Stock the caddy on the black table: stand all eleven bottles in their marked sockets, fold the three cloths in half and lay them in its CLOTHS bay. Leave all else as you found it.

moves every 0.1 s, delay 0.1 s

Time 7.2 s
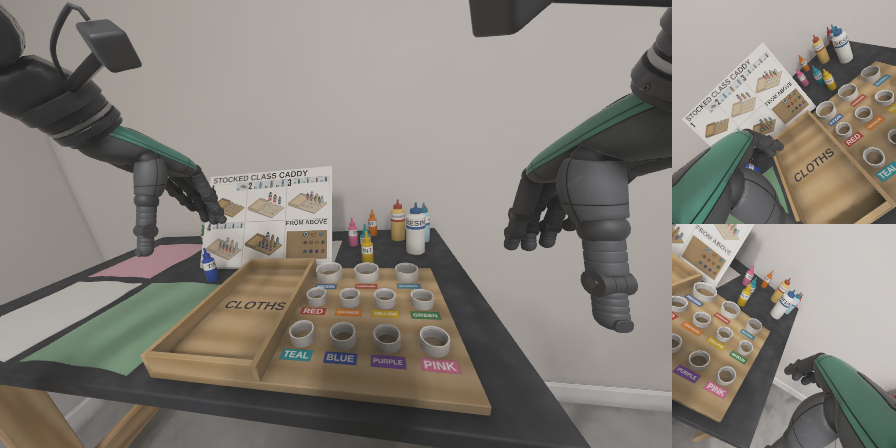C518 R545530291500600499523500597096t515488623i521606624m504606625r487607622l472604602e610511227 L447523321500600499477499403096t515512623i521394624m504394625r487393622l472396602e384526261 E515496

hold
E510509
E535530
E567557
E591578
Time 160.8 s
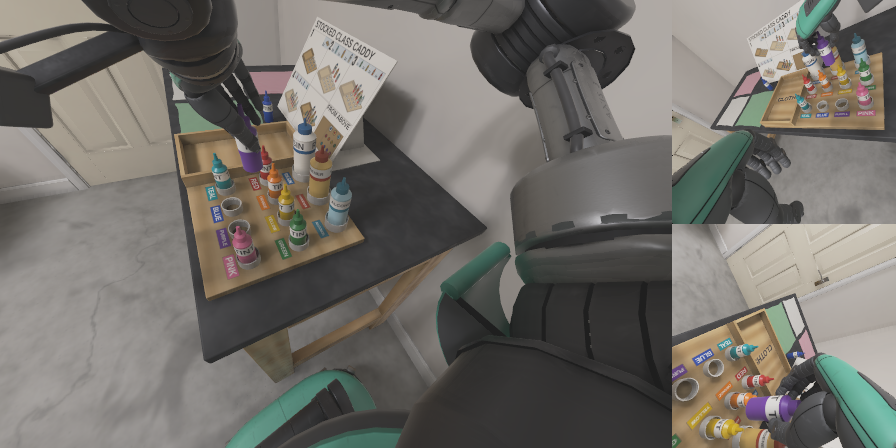C550 R471545318529590533435494575024t514527624i521566626m504566625r487560622l472563609e553505321 L405539277500600500467500405042t515482625i522425626m504425625r488425622l472422609e386547195 E465540

R477522489500501501500e472499498 L497495498500501500500
R484528492e477508501 L497496499500501500500
R492534496e485512503 L497496499500501500500
R497537499e490515504 L497496499500501500500
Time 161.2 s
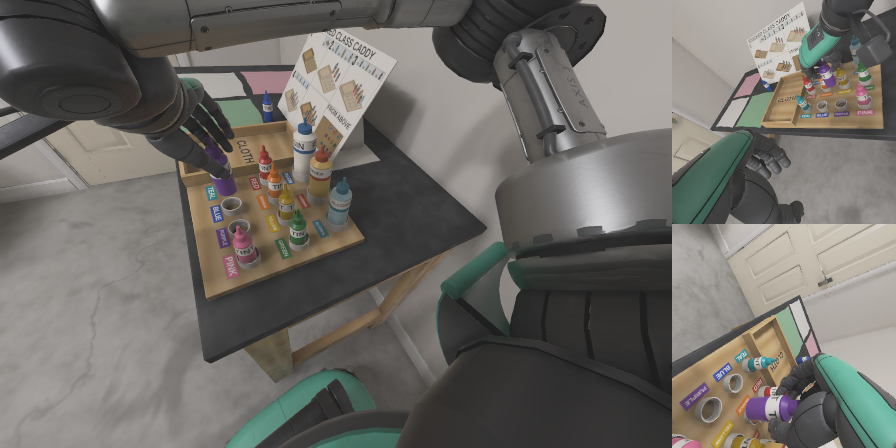C550 R462555313529590532436493576024t514527624i521566626m504566625r487560622l472563609e540503320 L403537277500600500466500406042t515482625i522425626m504425625r488425622l472422609e386546195 E465540

R500536499e492516504 L497496498
R500531500e494514504 L498496499500501500500
R500523500e495508502 L497495499
R500515499 L498497498
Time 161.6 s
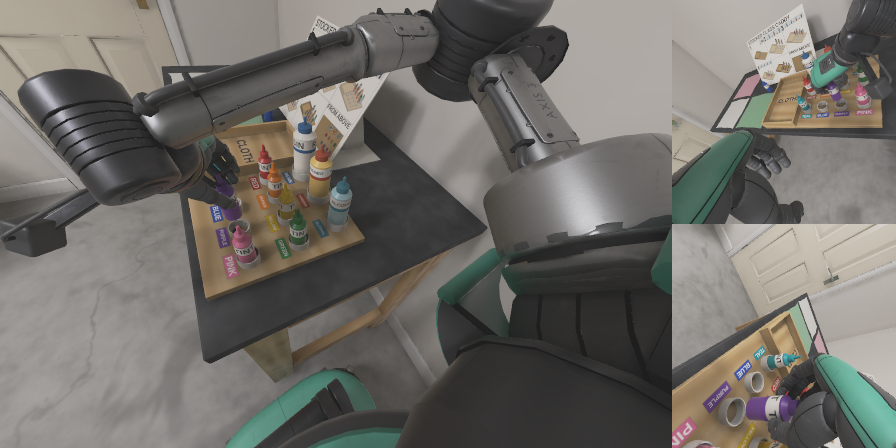C550 R462570313529590532436494576024t514527624i521566626m504566625r487560622l472563609e537509322 L402535276500600500465500406042t515482625i522425626m504425625r488425622l472422609e386545196 E465540

R501506499
L500499500
hold
hold
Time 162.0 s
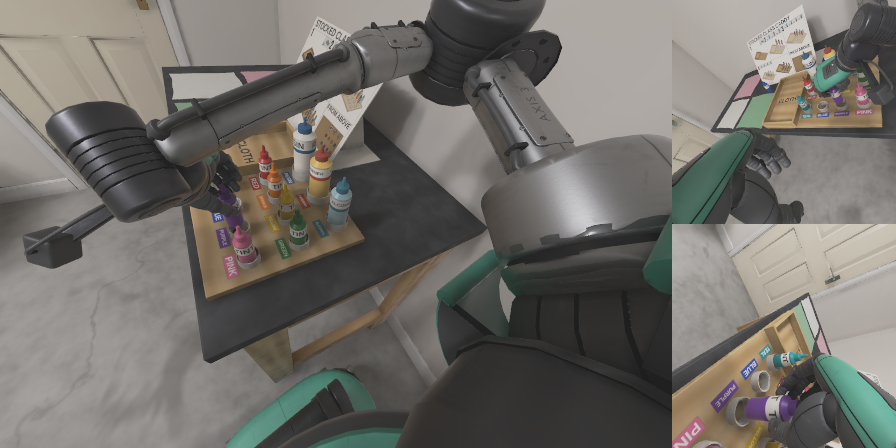C550 R462572313529590532436493576024t514527624i521566626m504566625r487560622l472563609e536510322 L401534276500600500465500406042t515482625i522425626m504425625r488425622l472422609e386545196 E465540

R501504501499500500500
R502508502497500501500
R502510502
R501509500
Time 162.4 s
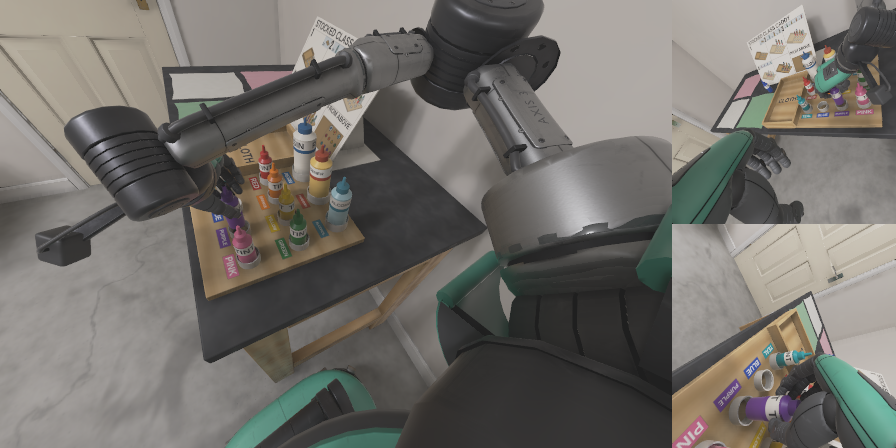C550 R463575313528591530436495576024t514527624i521566626m504566625r487560622l472563609e537511323 L401534276500600500465500406042t515482625i522425626m504425625r488425622l472422609e386545196 E465540

R501508499
R500508499
R500508500
R500507500
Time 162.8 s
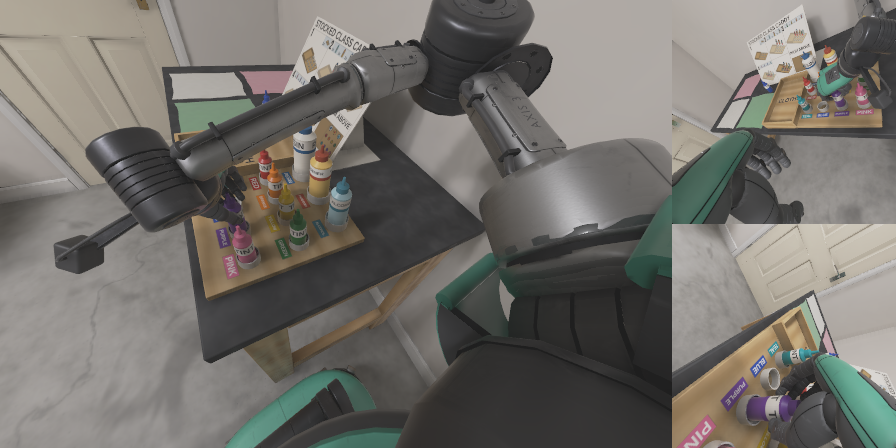C550 R463578313528591530436495576024t514527624i521566626m504566625r487560622l472563609e537513323 L401534276500600500465500406042t515482625i522425626m504425625r488425622l472422609e386545196 E465540

R500506500
R500505500
R500503500
hold
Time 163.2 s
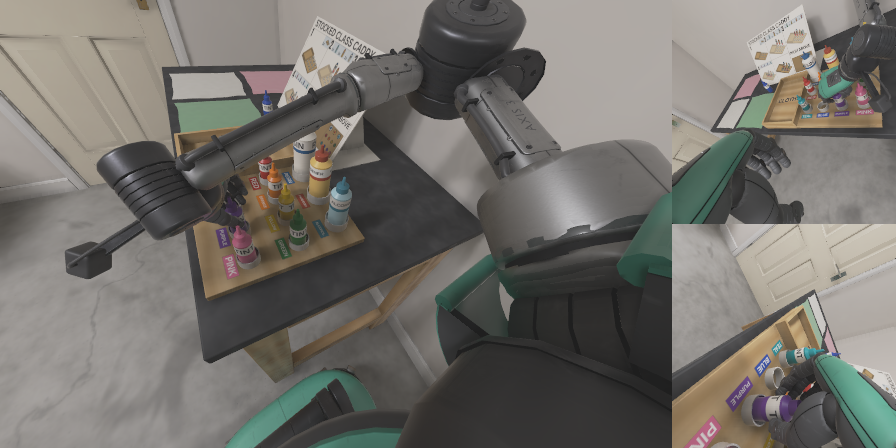C550 R463581314528591530436495576024t514527624i521566626m503566625r487560622l472563609e536515323 L401534276500600500465500406042t515482625i522425626m504425625r488425622l472422609e386545196 E465540

Rt503509498i500492498m501497499
hold
Rt502507499i500494499m500498500
Rt500502500i500498500m500499500
Rt500499500i500501500m499501500r500501500
Rt500499500i500501500m500502500r500502500l500502500
Rt500498500i500502500m500502500r500503500l500503500
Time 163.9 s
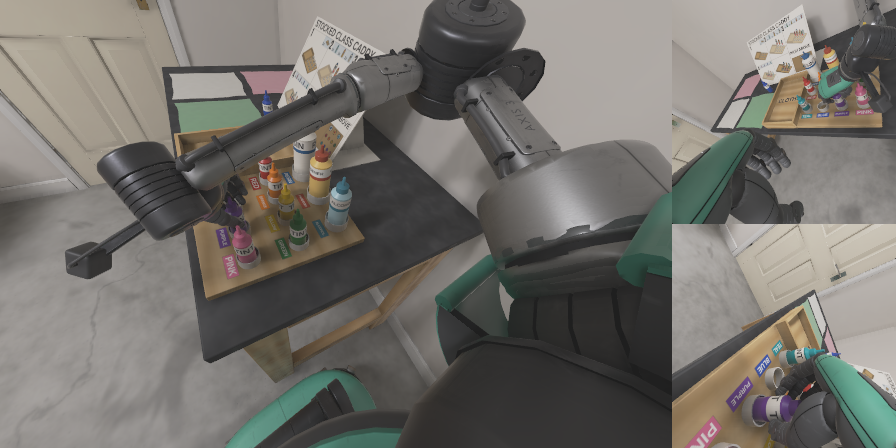C550 R463581313528591530436495576027t513526624i521567626m503567625r487561622l472563609e536515323 L401534276500600500465500406042t515482625i522425626m504425625r488425622l472422609e386545196 E465540

Rt500498500i499502500m500503500r500503500l500503500
Rt500495500i499506500m500506500r500507500l500507500
Rt501495500i500506499r500509500l500511500
Rr500510500l500510500
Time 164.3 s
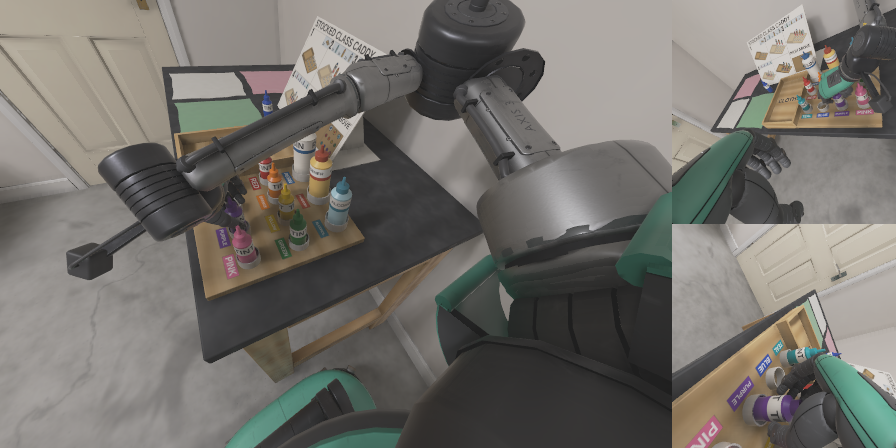C550 R463581313528591530436495576035t513522624i520572626m504572625r487567622l472569609e536515323 L401534276500600500465500406042t515482625i522425626m504425625r488425622l472422609e386545196 E465540

Rt501498500r500506500
Rt501499500
hold
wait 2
R500492500
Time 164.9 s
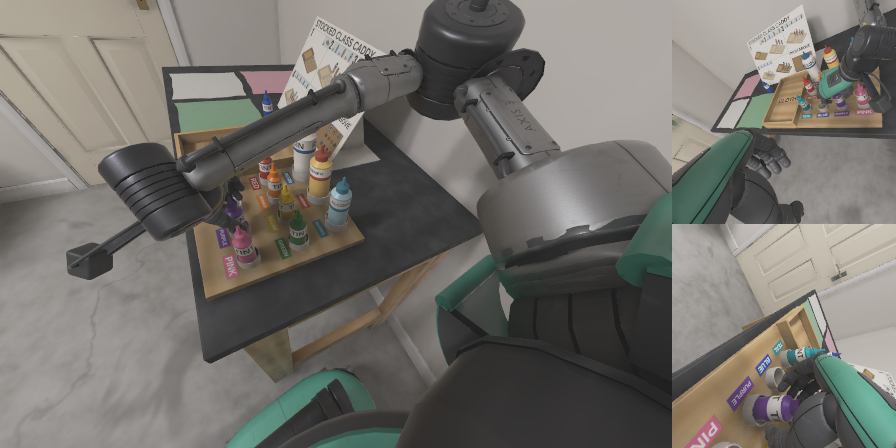C550 R463581313528591530436495576040t515519624i521575625m504574625r487575622l472577609e536515323 L401534276500600500465500406042t515482625i522425626m504425625r488425622l472422609e386545196 E465540

R500484500
R500475499e504486497
R501469499
R501467499
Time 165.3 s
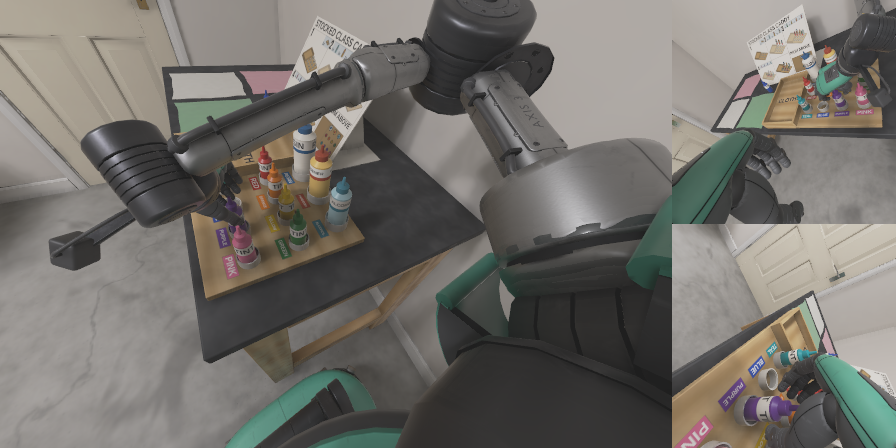C550 R463575313528591530436495576040t515519624i521575625m504574625r487575622l472577609e538512323 L401534276500600500465500406042t515482625i522425626m504425625r488425622l472422609e386545196 E465540

R501469500499500500500
R501472500496498502500
R502475500493495505500
R503477501492494506500
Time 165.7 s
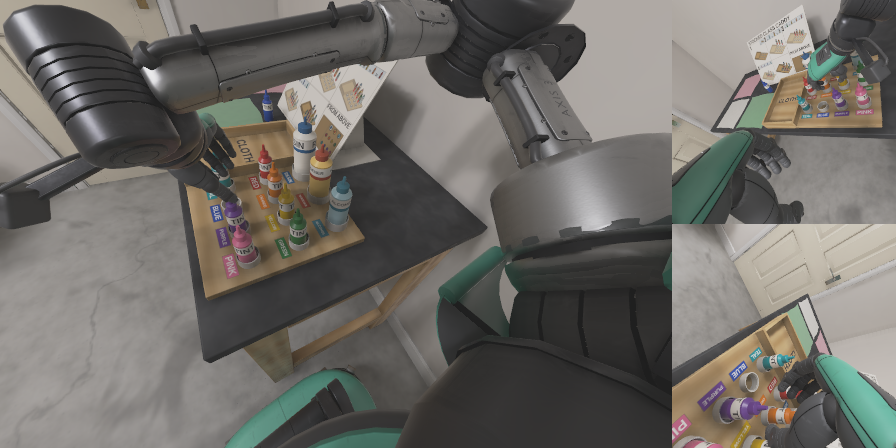C550 R463562313527592528435496576040t515519624i521575625m504574625r487575622l472577609e542507322 L402534276500600500465500406042t515482625i522425626m504425625r488425622l472422609e386545196 E465540

R504479501492494507500e527499500
R503480500491494507500
R503479499491493507500
R503480500491493506500
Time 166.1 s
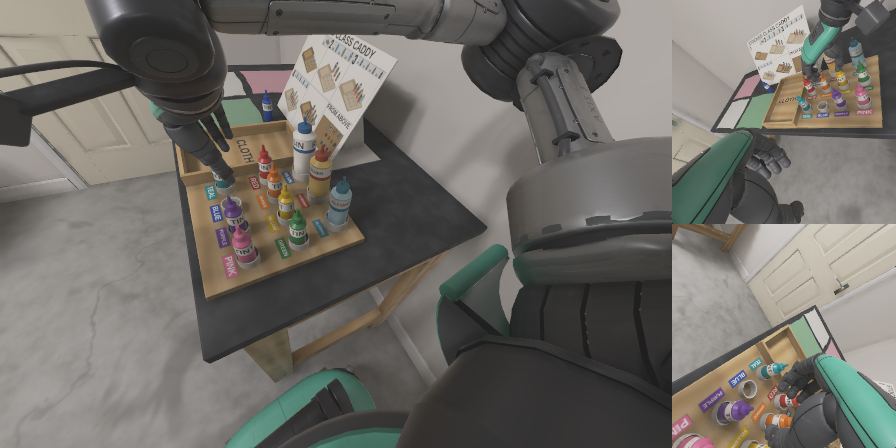C550 R464552313515597518428498570040t515519624i521575625m504574625r487575622l472577609e553507322 L401534276500600500465500406042t515482625i522425626m504425625r488425622l472422609e386545196 E465540

R503481500491494506500
R503483501492494506500
R502485501493495505500
R502488500495496504500
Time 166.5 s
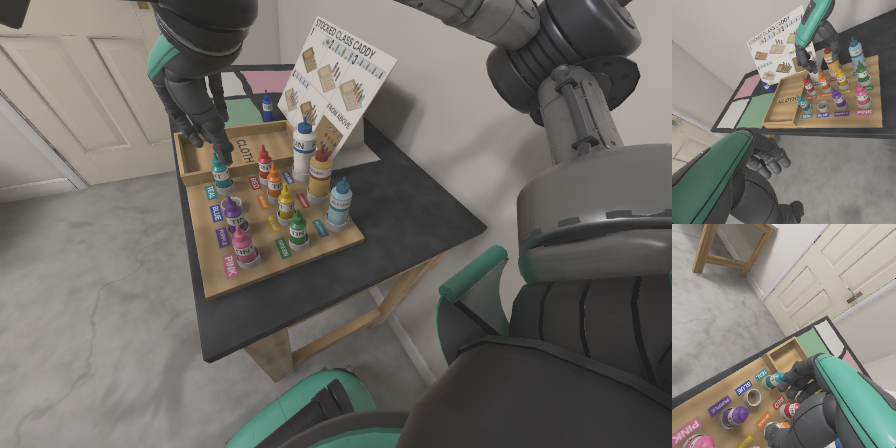C550 R464544312505600506422500562040t515519624i521575625m504574625r487575622l472577609e562510322 L401534276500600500465500406042t515482625i522425626m504425625r488425622l472422609e386545196 E465540

R501491500496497503500
R501495500
hold
hold
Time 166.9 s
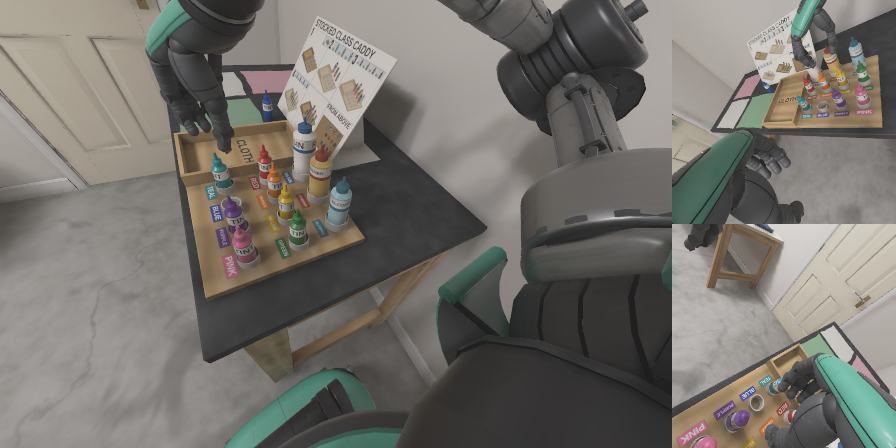C550 R465540312501600500419500559040t515519624i521575625m504574625r487575622l472577609e565511322 L401534276500600500465500406042t515482625i522425626m504425625r488425622l472422609e386545196 E465540

hold
hold
hold
R500500499
R500501499
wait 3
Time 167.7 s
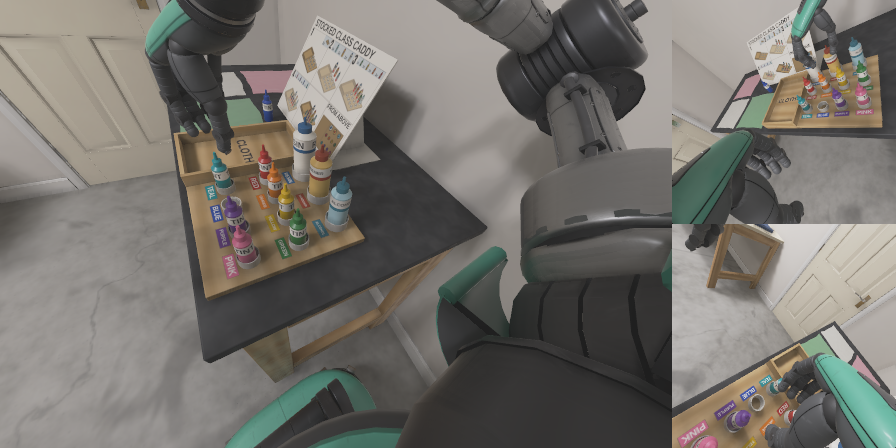C550 R465541312501600500419500559040t515519624i521575625m504574625r487575622l472577609e565511322 L401534276500600500465500406042t515482625i522425626m504425625r488425622l472422609e386545196 E465540

B500501499
B500503494
B499507488
B498512482
B498516476
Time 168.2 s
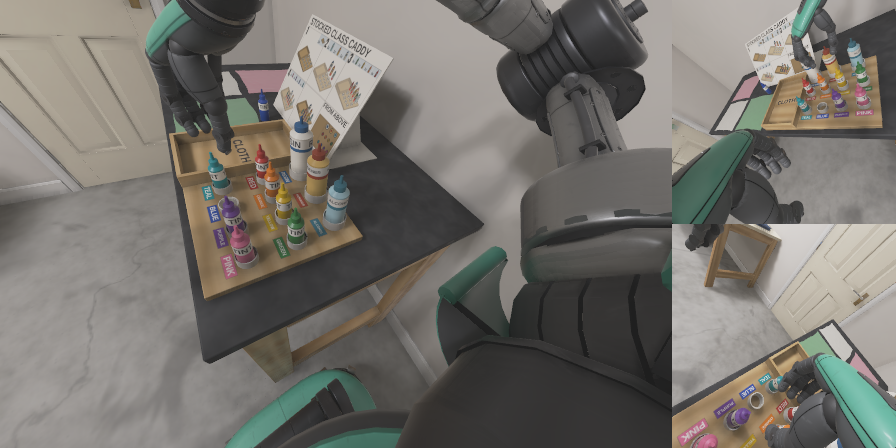C550 R465541312500600500419500559040t515519624i521575625m504574625r487575622l472577609e564511322 L401534276500600500465500406042t515482625i522425626m504425625r488425622l472422609e386545195 E466540

B498520470
L499500499 B498523464
B498527458
B498530452
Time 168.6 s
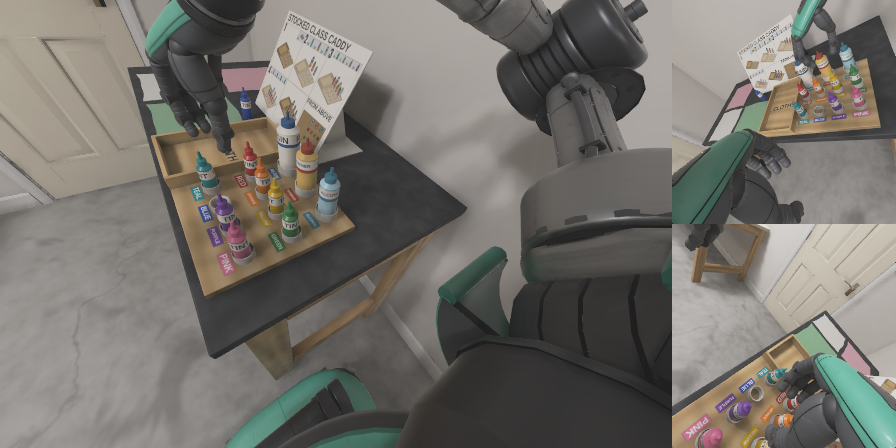C550 R465541312501600500419500559040t515519624i521575625m504574625r487575622l472577609e564511324 L401534276500600500465500406042t515482625i522425626m504425625r488425622l472422609e387545195 E466540

B497533447
R499499499 B497536443
B497539438
B497542434
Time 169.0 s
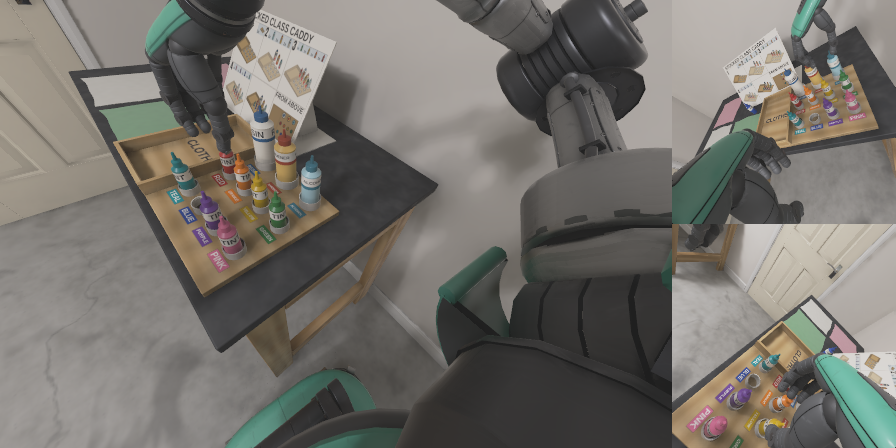C550 R465540312500600500419500559040t515519624i521575625m504574625r487575622l472577609e564511324 L401534276500600500465500406042t515482625i522425626m504425625r488425622l472422609e388545194 E466540

B497545430
B498547427
B498549423
B497550421
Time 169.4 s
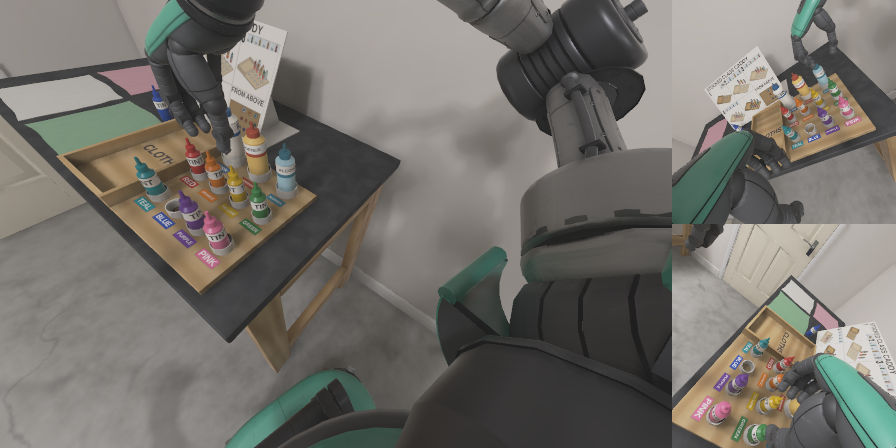C550 R465540312500600500419500559040t515519624i521575625m504574625r487575622l472577609e563511325 L401534276500600500465500406042t515482625i522425626m504425625r488425622l472422609e388545194 E466540

B497552418
B497553417
B497554416
B497554415
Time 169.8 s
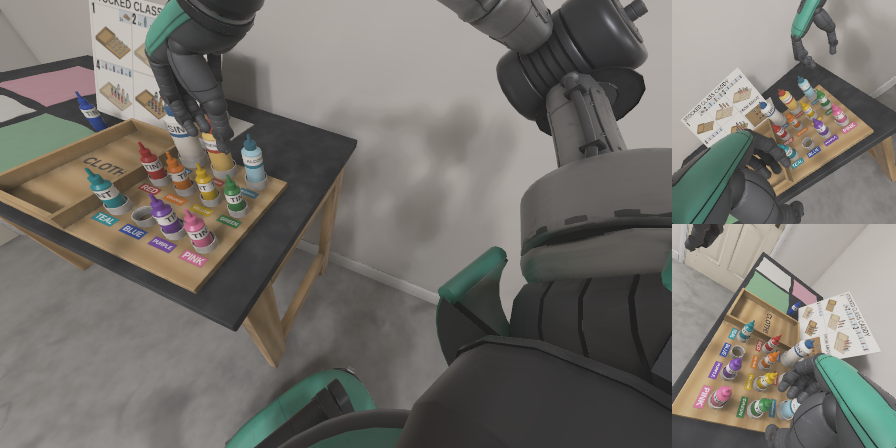C550 R465540312500600500419500559040t515519624i521575625m504574625r487575622l472577609e563511326 L401534276500600500465500406042t515482625i522425626m504425625r488425622l472422609e388545194 E466540

B498554414
B498554414
B498554415
B497554416
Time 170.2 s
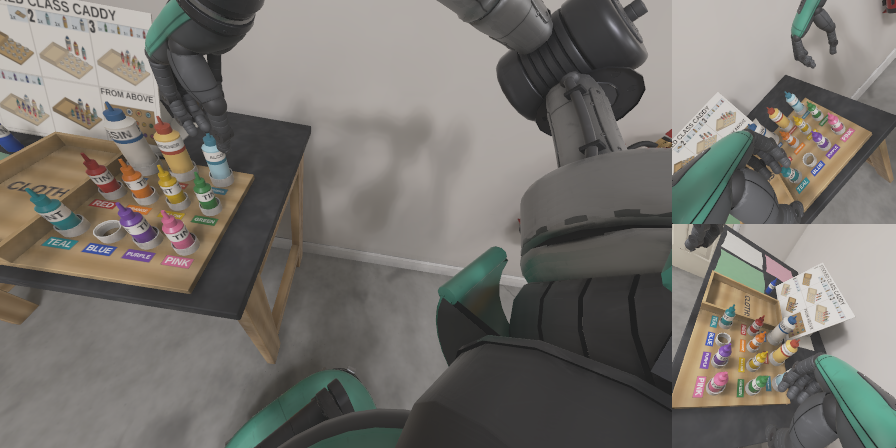C550 R465540312500600500419500559040t515519624i521575625m504574625r487575622l472577609e563511325 L401534276500600500465500406042t515482625i522425626m504425625r488425622l472422609e389545194 E465540

B497553418
B497551420
B497549422
B497547425
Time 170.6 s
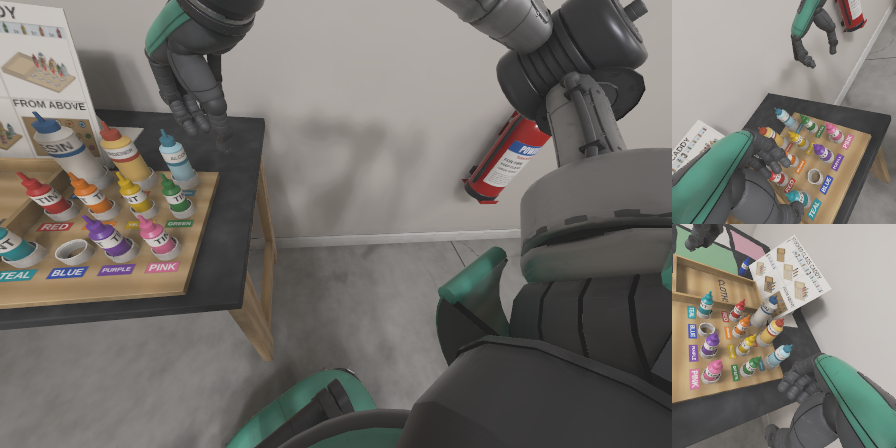C550 R465540312501600500419500559040t515519624i521575625m504574625r487575622l472577609e563511326 L401534276500600500465500406042t515482625i522425626m504425625r488425622l472422609e388545194 E465540

B497546428
B497544432
B497541436
B498538440
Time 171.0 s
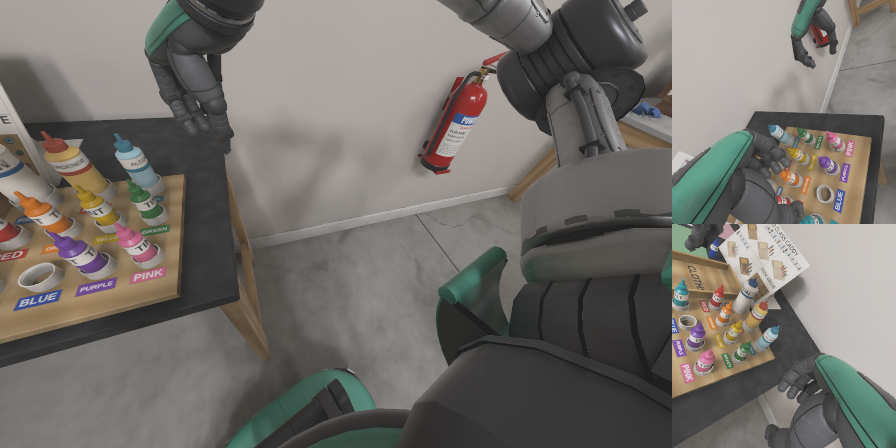C550 R465540312501600500419500559040t515519624i521575625m504574625r487575622l472577609e564511325 L401534276500600500465500406042t515482625i522425626m504425625r488425622l472422609e388545195 E465540

B498535445
B498532450
B497528455
B497524461
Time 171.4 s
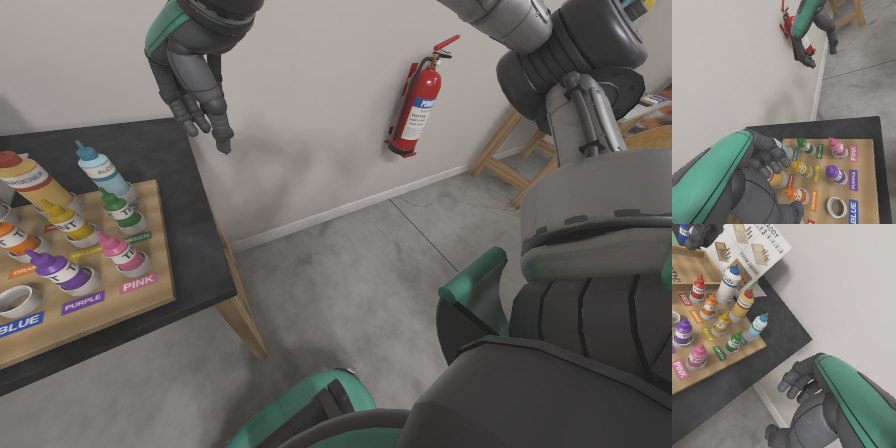C550 R465541312501600500419500559040t515519624i521575625m504574625r487575622l472577609e564511324 L401534276500600500465500406042t515482625i522425626m504425625r488425622l472422609e388545195 E465540

B498521467
B499518472
B499514478
B499509485
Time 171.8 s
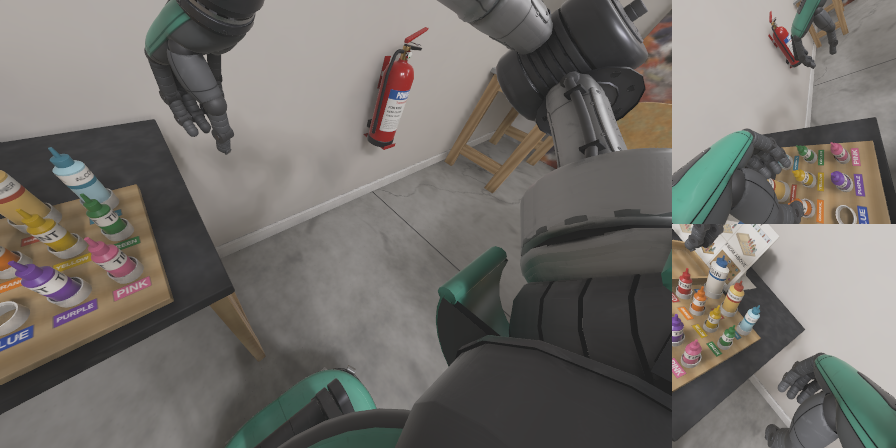C550 R465540312501600500419500559040t515519624i521575625m504574625r487575622l472577609e565511323 L401534276500600500465500406042t515482625i522425626m504425625r488425622l472422609e387545195 E465540

B499505491
B499503497
B500505500
B502510500
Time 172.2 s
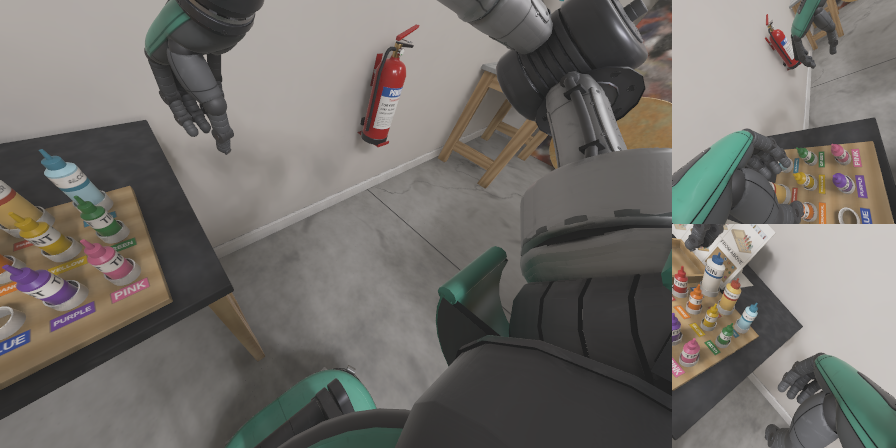C550 R464540312500600500419500559040t515519624i521575625m504574625r487575622l472577609e565511322 L401534276500600500465500406042t515482625i522425626m504425625r488425622l472422609e386545196 E465540

B503517500
R497500499500500500500 B503524500
B504531500
B505537499
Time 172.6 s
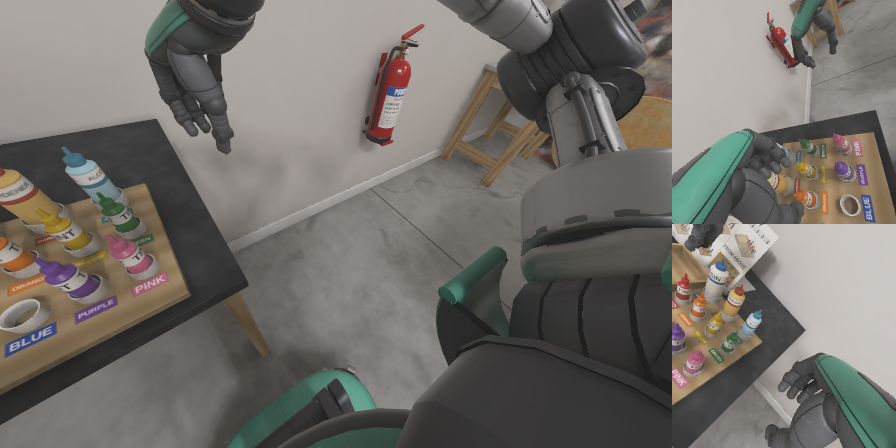C550 R464541312500600500419500559040t515519624i521575625m504574625r487575622l472577609e566511322 L401534276500600500465500406042t515482625i522425626m504425625r488425622l472422609e387545196 E466540

B506542499
B507547499
B508552500
B508557500
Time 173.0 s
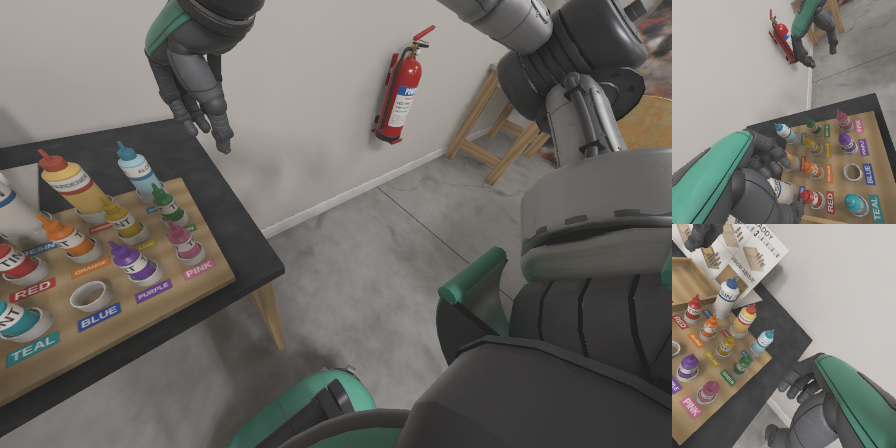C550 R464540312500600500419500559040t515519624i521575625m504574625r487575622l472577609e567511323 L401534276500600500465500406042t515482625i522425626m504425625r488425622l472422609e388545197 E466540

B509561499
B509564499
B509567499
B510569499
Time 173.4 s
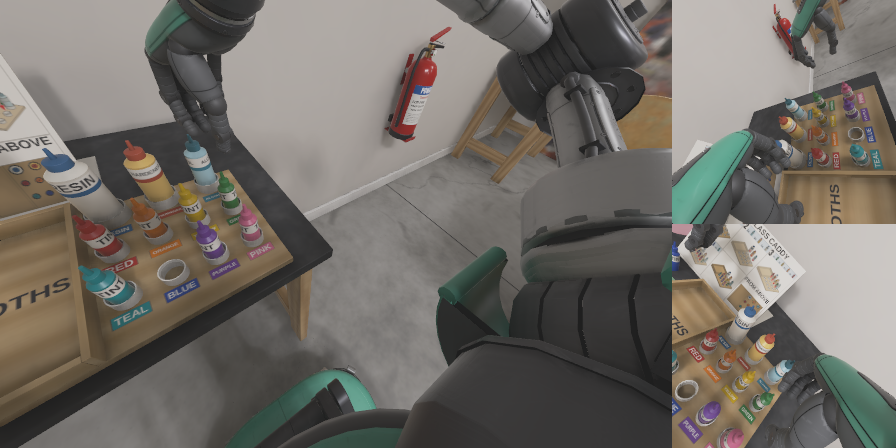C550 R464541312500600500419500559040t515519624i521575625m504574625r487575622l472577609e568511323 L401534276500600500465500406042t515482625i522425626m504425625r488425622l472422609e389545198 E465540

B511571499
B510572500
B510572499
B510571499
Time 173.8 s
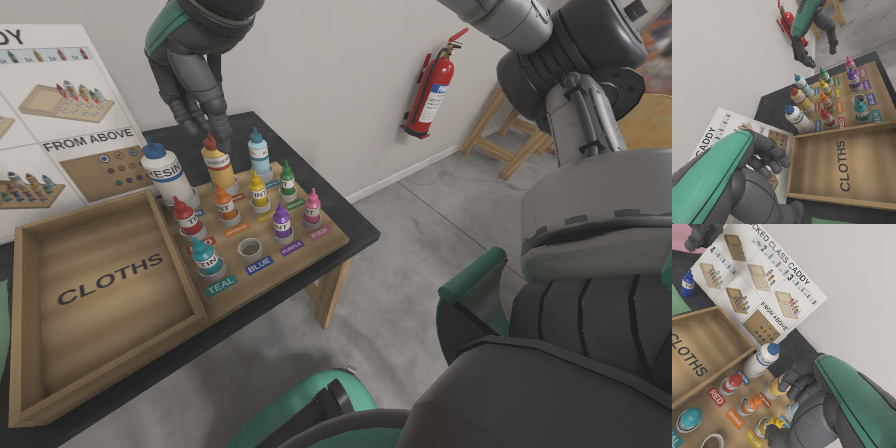C550 R465541312500600500419500559040t515519624i521575625m504574625r487575622l472577609e569511323 L401534276500600500465500406042t515482625i522425626m504425625r488425622l472422609e390545198 E465540

B510571499
B510570500
B510568499
B509564499
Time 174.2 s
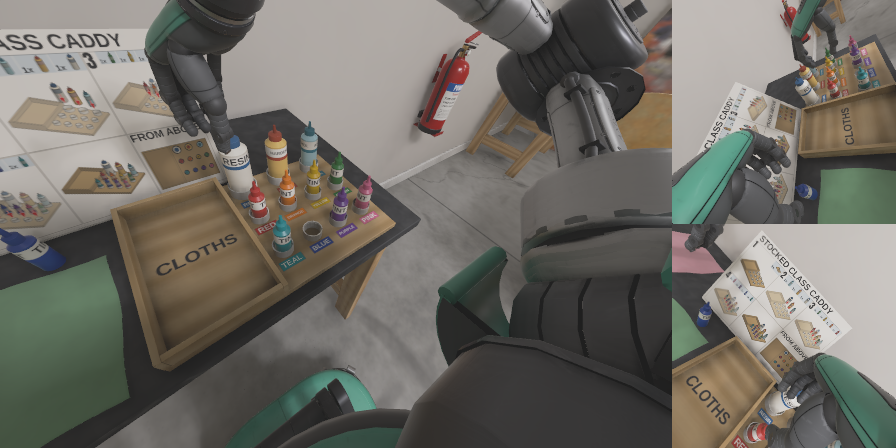C550 R464540312500600500419500559040t515519624i521575625m504574625r487575622l472577609e568511324 L401534276500600500465500406042t515482625i522425626m504425625r488425622l472422609e390545198 E466540

B509561499
B508557500
B508553500
B507549499
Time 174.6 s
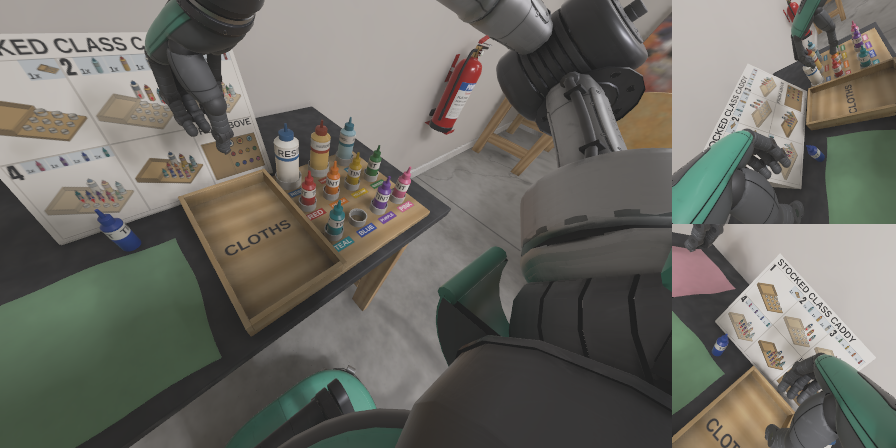C550 R465541312500600500419500559040t515519624i521575625m504574625r487575622l472577609e568511323 L401534276500600500465500406042t515482625i522425626m504425625r488425622l472422609e389545197 E465540

B506544499
B505537500
B505531500
B504525499
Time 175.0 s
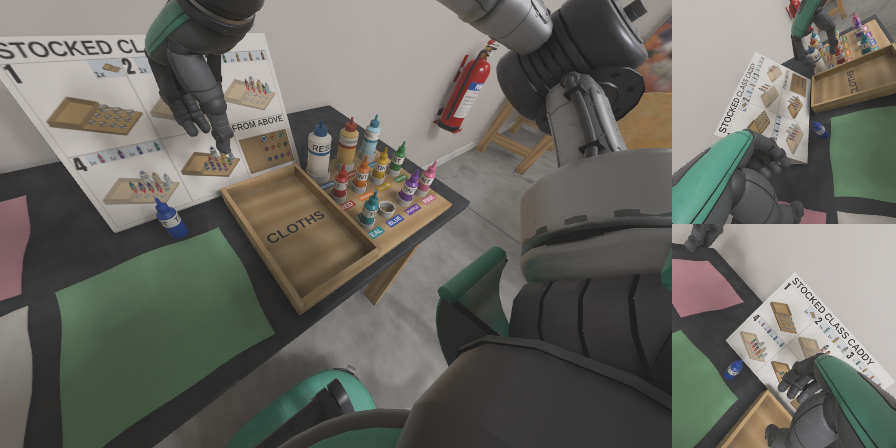C550 R465540312501600500419500559040t515519624i521575625m504574625r487575622l472577609e567511323 L401534276500600500465500406042t515482625i522425626m504425625r488425622l472422609e388545197 E465540

B502519499
B501512500
B501506501
hold
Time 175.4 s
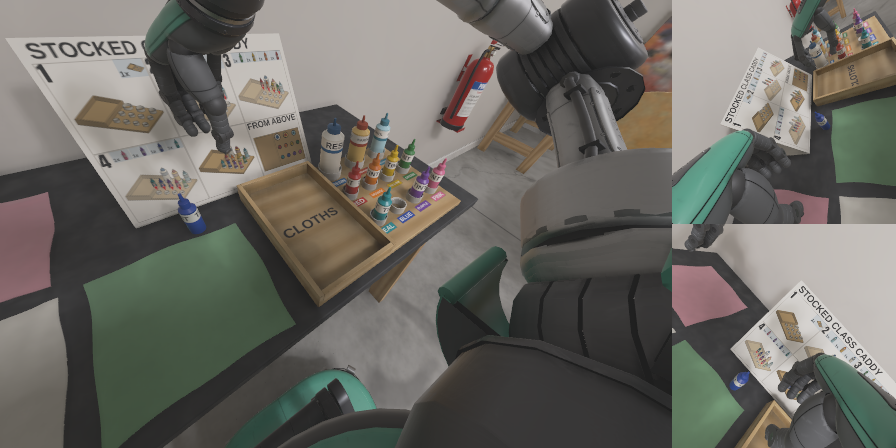C550 R465540312501600500419500559040t515519624i521575625m504574625r487575622l472577609e566511322 L401534276500600500465500406042t515482625i522425626m504425625r488425622l472422609e387545196 E465540

hold
hold
hold
hold
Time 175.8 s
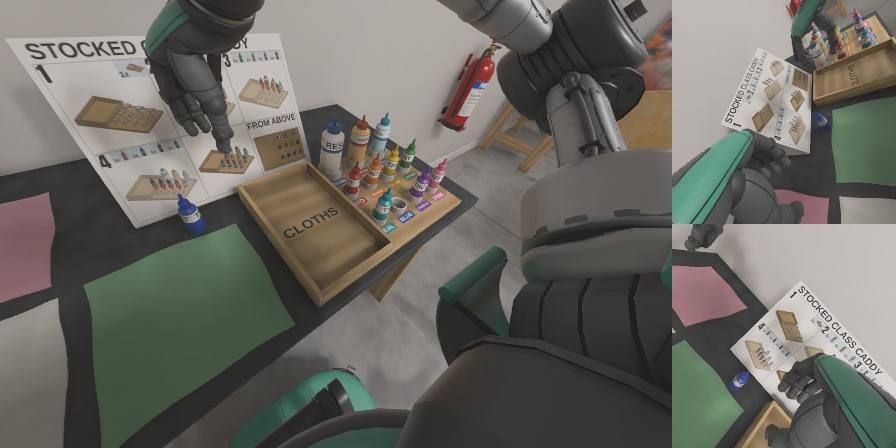C550 R464541312500600500419500559040t515519624i521575625m504574625r487575622l472577609e565511322 L401534276500600500465500406042t515482625i522425626m504425625r488425622l472422609e386545196 E466540

E506498
E527491
E557481
E583473
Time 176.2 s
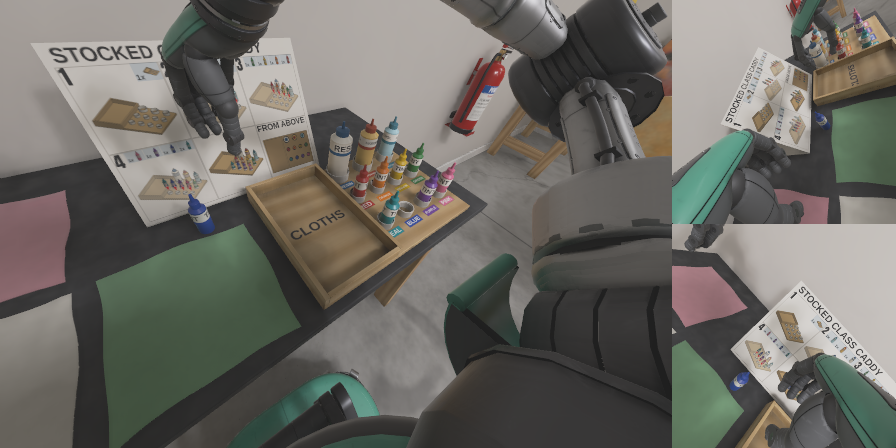C550 R469541314500600500423500563040t515519624i521575625m504574625r487575622l472577609e570511318 L404534281500600500459500409042t515482625i522425626m504425625r488425622l472422609e385545202 E469539

E590470
E575475
hold
hold
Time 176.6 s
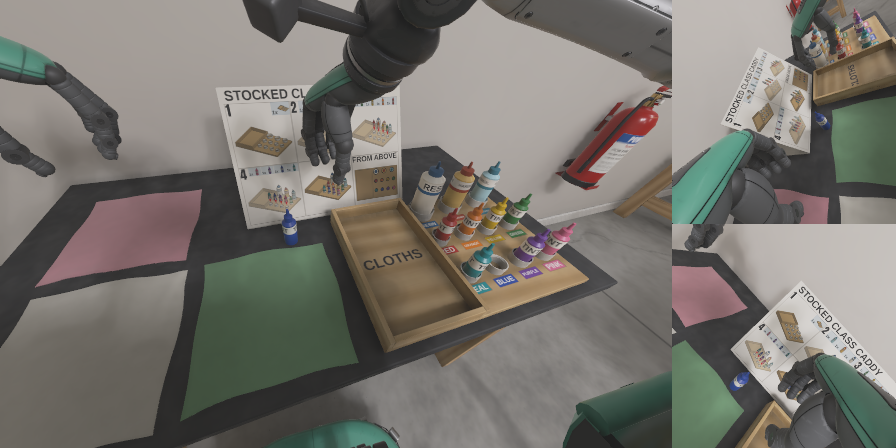C545 R501543318500600500449500586040t515519624i521575625m504574625r487575622l472577609e597513288 L429536309500600500431500428042t515482625i522425626m504425625r488425622l472422609e384547242 E489532

hold
hold
hold
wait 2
R496505503t500495500i500504500m500505500r500505500l500505500
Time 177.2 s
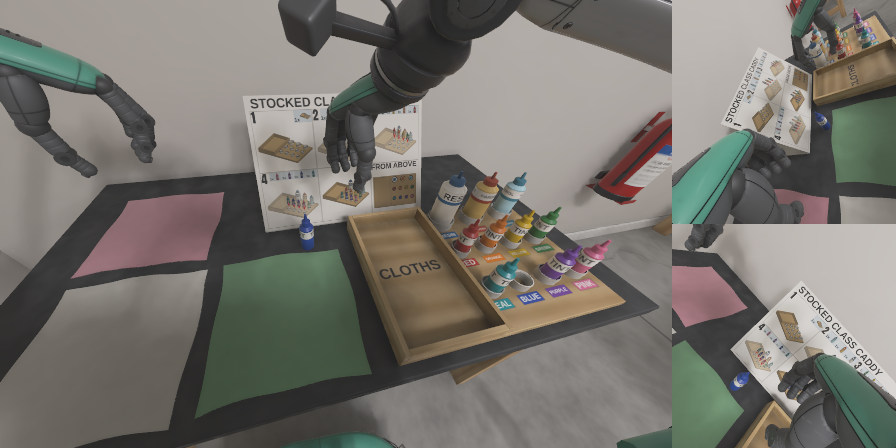C544 R505543318500600500452500588040t515519624i521575625m504574625r487575622l472577609e600514284 L433537312500600500428500431042t515482625i522425626m504425625r488425622l472422609e385547246 E491531

R491512507
R486518511
R482523515
R478528518501500501500i500501500
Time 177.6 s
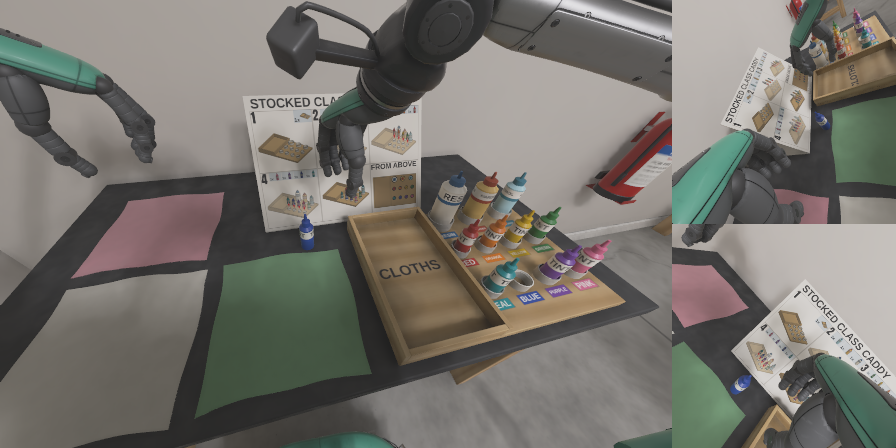C544 R502548320500600500452500588049t515515624i521578625m504579625r487579622l472582609e597515286 L433537312500600500428500431042t515482625i522425626m504425625r488425622l472422609e384547246 E491531

R475532520
R475535520e477510515
R476536519e479510513
R482538514501500501500e485514510
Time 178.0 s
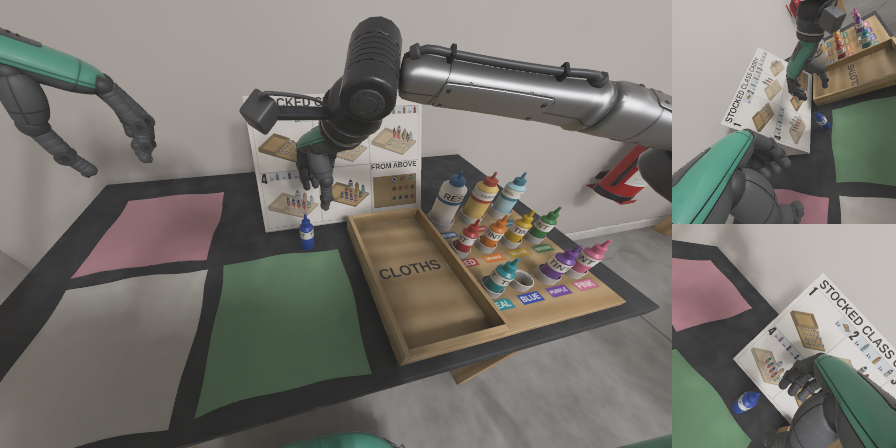C544 R491561328500600500452500588050t515514624i521579625m504579625r487580622l472582609e588519293 L433537312500600500428500431042t515482625i522425626m504425625r488425622l472422609e385547246 E491531

R489541509e491517507
R495540504e497516504
R499535501
R501527499
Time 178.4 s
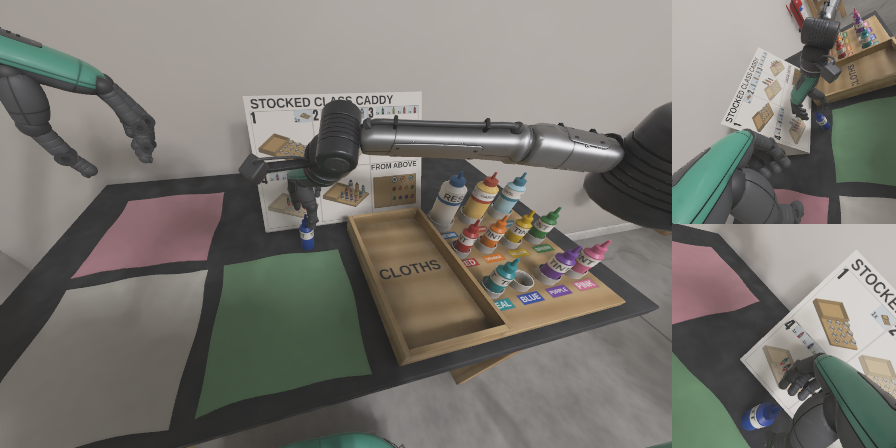C544 R485578333499600500452499588050t515514624i521579625m504579625r487580622l472582609e583526296 L433537312500600500428500431042t515482625i522425626m504425625r488425622l472422609e385547246 E491531

R500518499
R500509500
hold
hold
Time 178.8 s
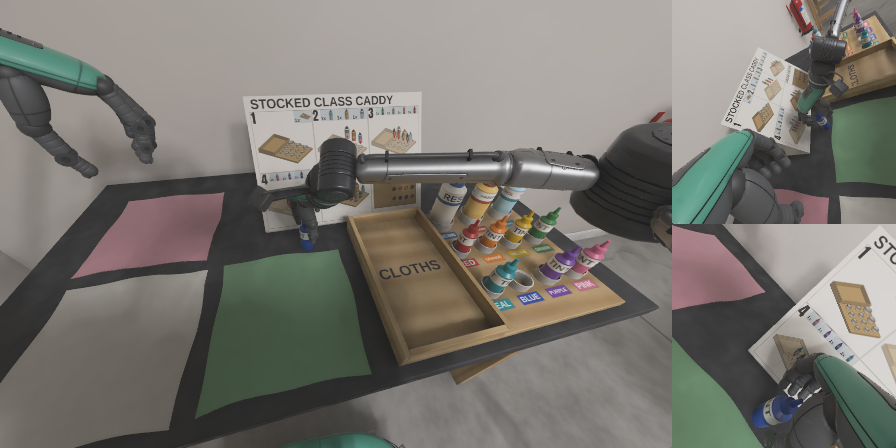C544 R485587333499600500452499588050t515514624i521579625m504579625r487580622l472582609e583530297 L433537312500600500428500431042t515482625i522425626m504425625r488425622l472422609e385548246 E491531

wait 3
R501499500
hold
R500499500
hold
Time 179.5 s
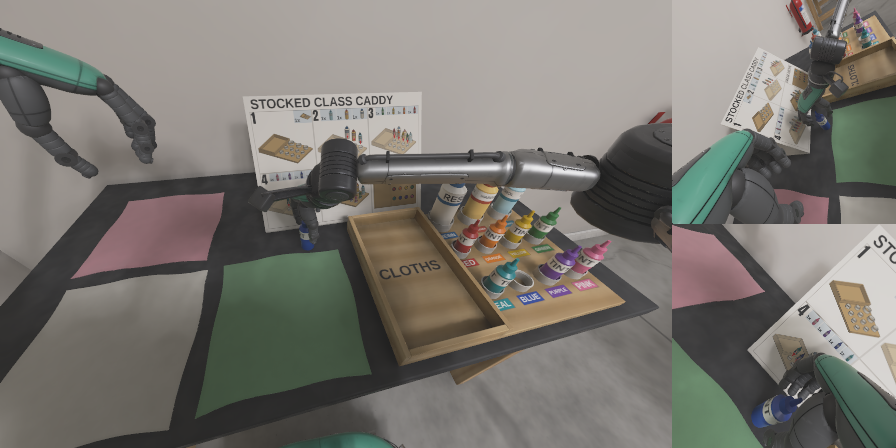C544 R485587333499600501452499588050t515514624i521579625m504579625r487580622l472582609e583530296 L432537312500600500428500431042t515482625i522425626m504425625r488425622l472422609e384548246 E491531

hold
R500501500t500503500i500498500m500498500r500497500l500497500
R501502499t500509500i500492500m500492500r500491500l500492500
Rt500512500i500488500m500488500r500488500l500488500
Rt500511500i500489500m500489500r500489500l500489500
Rt500503499i500499500m501500500r500496500l500495500
